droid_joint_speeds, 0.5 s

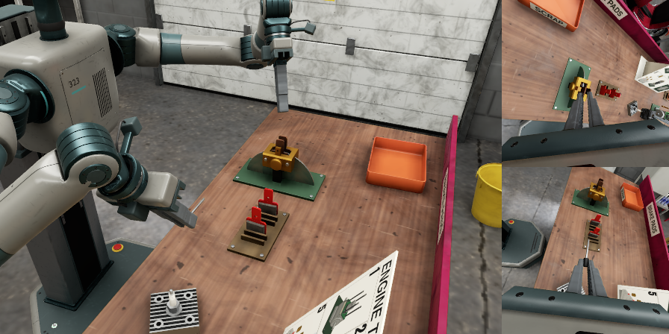R joints 63 64 -31 106 -75 94 -47, 566 -349 176, 22 53 -82, 97 -8 21, 11. L joints 79 33 -46 105 87 -99 91, 630 108 198, 22 -44 -87, 35 -79 49, 11. Torso joints 628. Base. Camera 862 -876 695, -25 79 -56, 95 31 0

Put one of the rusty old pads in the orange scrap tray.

[-0.01, 0.06, 0.03, -0.05, 0.05, 0.03, -0.07, 1.00, 0.22, -0.04, -0.40, 0.27, -0.30, -0.02, -0.16, 0.92, 0.000, 0.000, 0.000, 0.000]
